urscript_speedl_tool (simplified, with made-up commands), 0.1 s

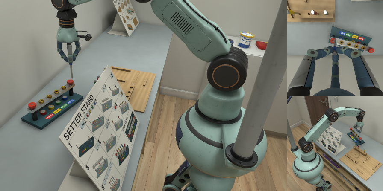R -277 471 941, 1 100 0, -65 1 -76, 9, tips 0 -14 146, 10 6 146, -10 7 146. Base. Camera 688, 6 56 83, 99 -10 0

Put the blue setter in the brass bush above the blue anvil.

speedl(in_tool([-0.019, 0.117, 0.026, 0.00, 0.00, 0.00]), a=5)
rq_move(255)
set_thumb([0.000, 0.000, 0.000])
set_index([0.000, 0.000, 0.000])
set_middle([0.000, 0.000, 0.000])
set_base([0.000, 0.000, 0.00])
